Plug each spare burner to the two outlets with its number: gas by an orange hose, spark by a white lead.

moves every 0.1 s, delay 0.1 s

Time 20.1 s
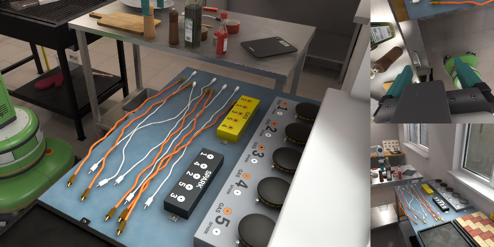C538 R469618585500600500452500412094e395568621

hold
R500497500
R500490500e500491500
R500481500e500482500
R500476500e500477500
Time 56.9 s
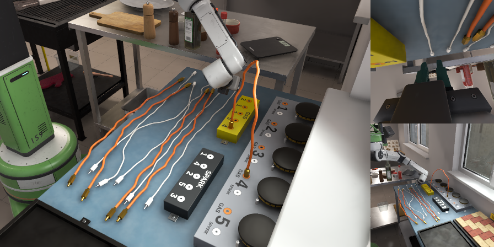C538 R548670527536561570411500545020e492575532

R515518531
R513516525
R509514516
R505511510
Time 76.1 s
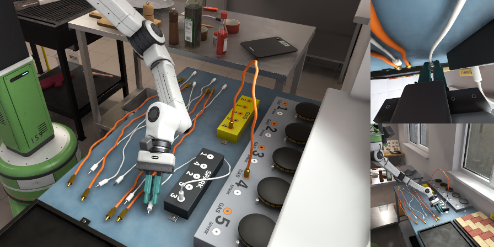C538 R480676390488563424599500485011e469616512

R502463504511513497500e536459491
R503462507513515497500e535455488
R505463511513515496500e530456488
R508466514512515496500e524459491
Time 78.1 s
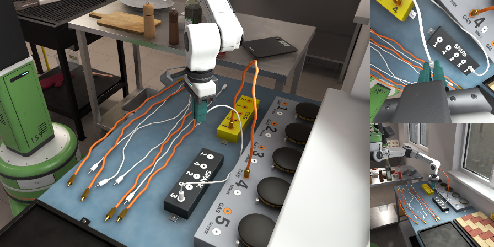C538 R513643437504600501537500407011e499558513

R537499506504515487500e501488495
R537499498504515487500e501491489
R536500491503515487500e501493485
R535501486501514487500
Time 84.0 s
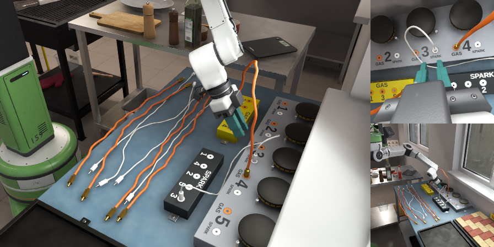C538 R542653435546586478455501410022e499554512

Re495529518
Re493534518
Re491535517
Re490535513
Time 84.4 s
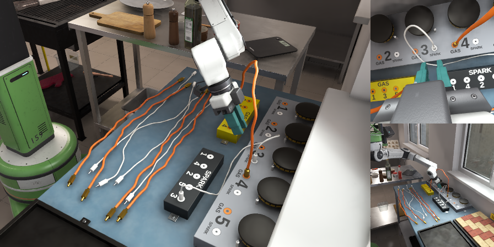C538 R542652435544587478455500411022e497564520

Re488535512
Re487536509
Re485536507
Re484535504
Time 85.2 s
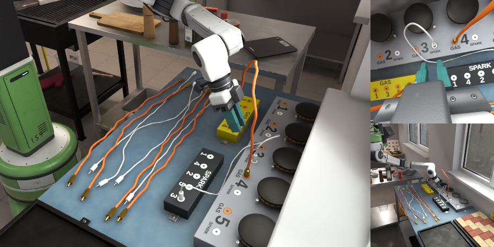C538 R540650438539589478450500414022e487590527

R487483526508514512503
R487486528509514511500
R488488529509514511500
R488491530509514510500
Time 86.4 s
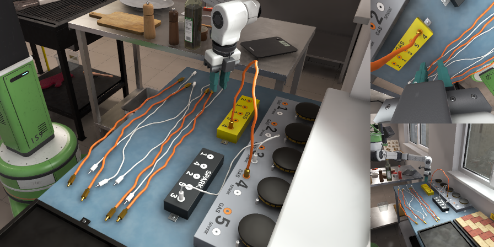C538 R527640475495599511409500458025e490572540

R494505533513513505500
R494506532513514504500
R494508532513514504500
R495510531514514503500
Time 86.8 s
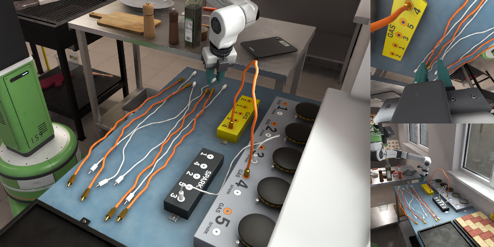C538 R525642487493596528404500474025e491567542

R496513530514514502500
R496515529514514501500
R497517529513513501500
R499519527513513500500
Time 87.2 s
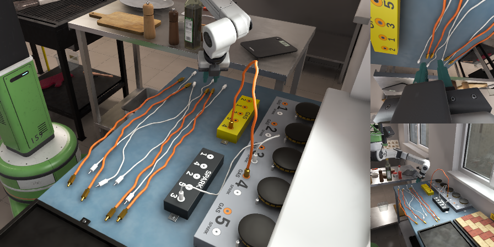C538 R523649502498587550400500496025e491566542

R499521525514514499500e503501492
R500523523514514498500
R501525522514514498500
R502527520513513498500e499517490
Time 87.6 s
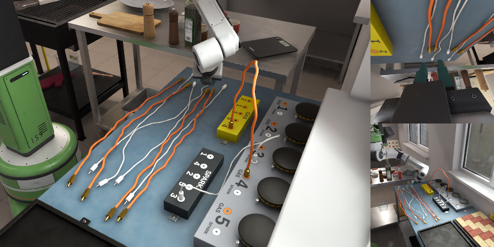C538 R523658512511575565401500516025e492567539

R503527517512513497500
R503523513510511497500
R502518509507507497500
R501511504503504499500
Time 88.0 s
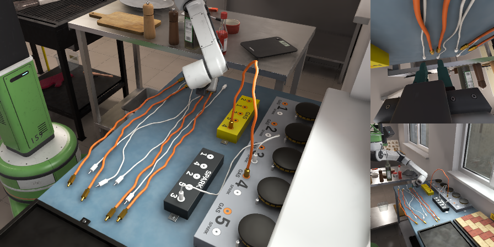C538 R524668519525563573405500532025e492574534

hold
R500500500500500500500
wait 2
R504506513500499500495
R508514524500499499500
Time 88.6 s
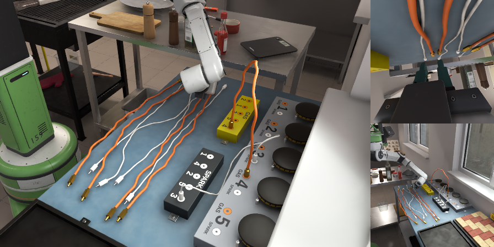C538 R524670519527562574406500534025e491576533

R509518527500499499500
R507518520
R504514512
R502511506
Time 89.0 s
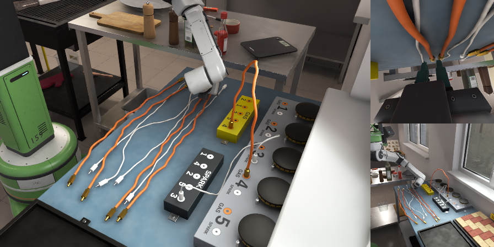C538 R527677529526561574406500533020e489579536

R500506501500500500500
R500503500
hold
hold
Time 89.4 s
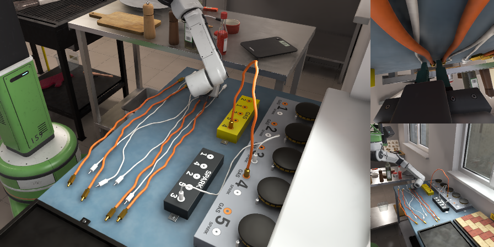C538 R528680530526561575406500533019e488581536

R500501501
R500501502
R500501503
R501501505
R502501508
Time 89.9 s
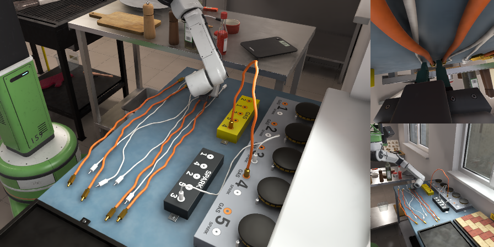C538 R528680530526561574406501533020e488581536

R503501511e496502509
R503502509e495505509
R502503506e495506506
Re497505502
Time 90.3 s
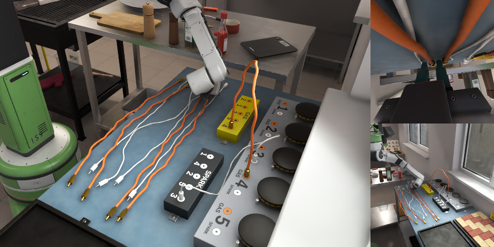C538 R529680534527561574406501533019e487582539

R500503502500500501481
hold
hold
hold
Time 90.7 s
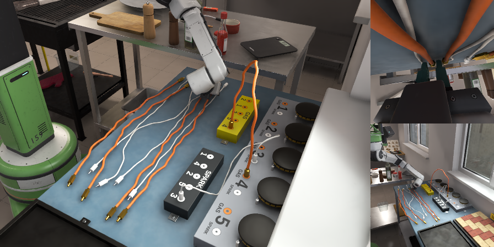C538 R530680534527561574406501533015e487582539

hold
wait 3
R498500502
R498496502
R498486501497498501500
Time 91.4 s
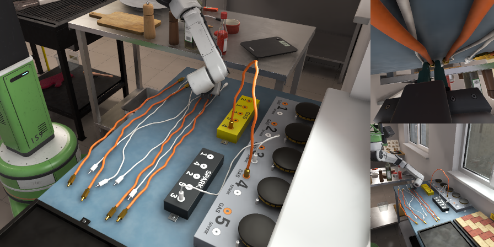C538 R530680534527561574406501533013e487582540

R500476499493497500500
R502470497488496499500
R502469494484494500500
R503469490482493500500
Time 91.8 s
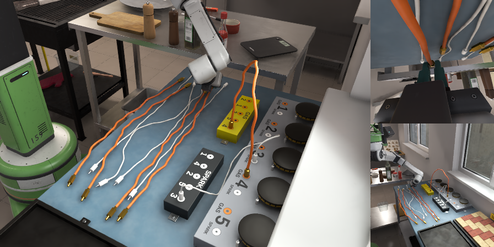C538 R530672534524568569405504530013e486575547

R504470487481494500500
R506472483481494499500
R507475480481493499500
R508479476482493500500
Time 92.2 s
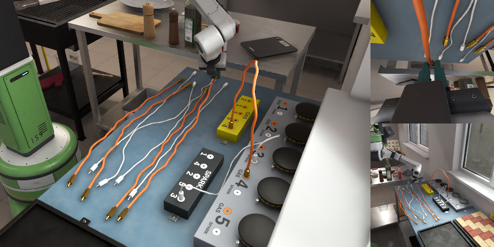C538 R531659529519584551402511519013e481567559

R509483474482494500500e495497508
R510488472482494500500
R510490471481494499500
R510493469481494499500
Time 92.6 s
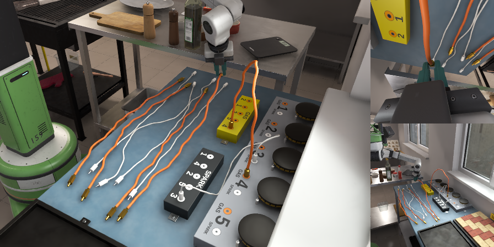C538 R535652518515595529401514506013e479566562

R511495469481493499500
R511498469482493500500
R510500469482494500500
R510500469481494499500
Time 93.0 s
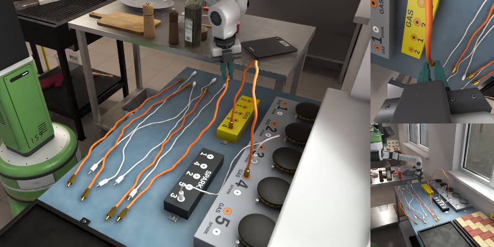C538 R540650505514599504401515492013e477573563

R511500469481494499500
R511501469482493499500e495520494
R510503469482493499500e495521493
R510505470481494499500e493525492
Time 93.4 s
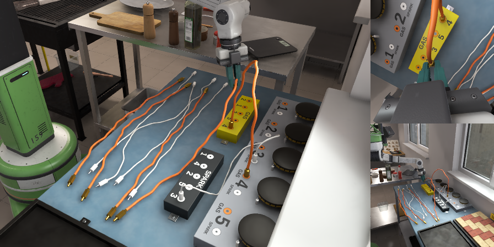C538 R544650494516597482402512482013e475581560

R510507470481494499500
R510512472481494499500
R508517475482494500500
R506521482485494500500
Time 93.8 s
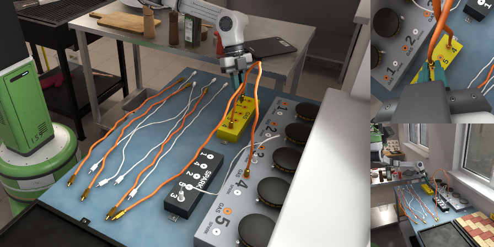C538 R548653480520588456405506469013e472593556

R503523489489495499500
R500521495493498499500
R498517500
R493510503500500500500
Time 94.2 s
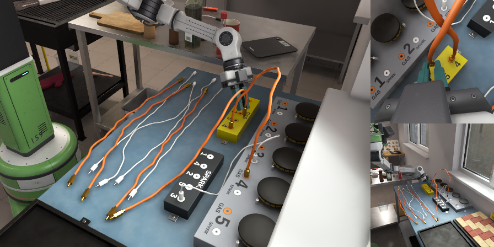C538 R550662475523580444407501463013e467604551

R488505506e491502509
R487500507e490500512
R488498507
R492498504
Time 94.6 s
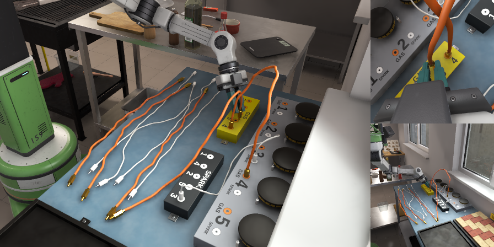C538 R547665476523579443407501462013e463606553

hold
hold
hold
R500499500
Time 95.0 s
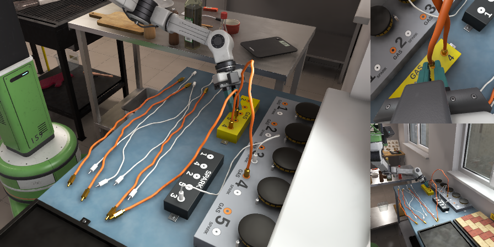C538 R544665477523579443407500463013e462606555

hold
hold
hold
hold
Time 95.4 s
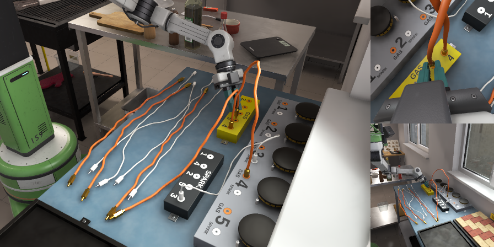C538 R544665477523579443407500463013e462606555

hold
hold
R499503500
R499506500
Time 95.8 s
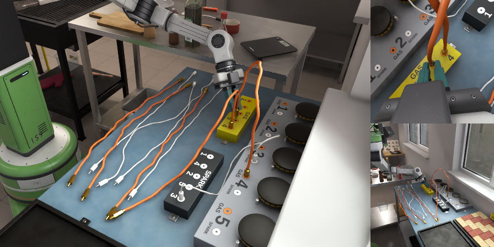C538 R544665477523579443407500463013e462606555

R499507500
R500506500
R500506500
R500506500
